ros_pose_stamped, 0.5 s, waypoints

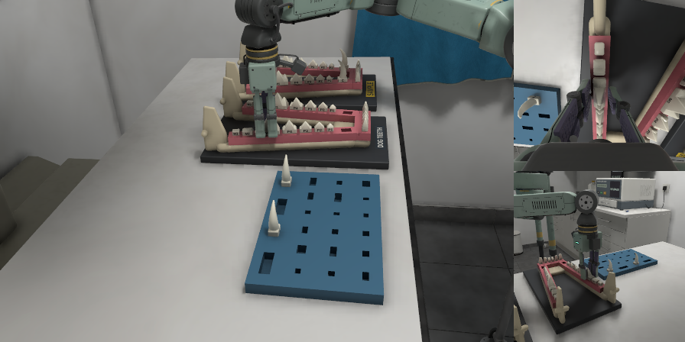R 751 25 76, 0 0 -100, 9 -100 0, 29. Camera 599 960 538, 16 -84 -52, -99 -15 -7
pose: {position: {x: 0.7510, y: 0.0249, z: 0.0760}, orientation: {x: -0.999, y: -0.047, z: -0.001, w: 0.001}}
gripper: {position: 0.0292}

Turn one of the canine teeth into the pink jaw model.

pose: {position: {x: 0.7503, y: 0.0266, z: 0.1202}, orientation: {x: -0.999, y: -0.038, z: -0.001, w: 0.002}}
gripper: {position: 0.0297}
